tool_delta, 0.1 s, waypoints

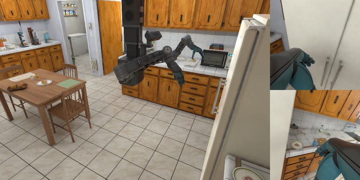R 311 454 1048, 25 97 -4, 23 -10 -97, 96, tips 15 -12 123, 21 106 124, 4 106 125, -13 107 122. L 608 420 1511, 0 81 -59, -100 -5 -7, 96, tips 15 12 123, 21 -106 124, 4 -106 125, -13 -107 122. Base. Camera 1824, 0 45 89, 100 0 0

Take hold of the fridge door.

R499500500 L500501500500500500500 B565497525
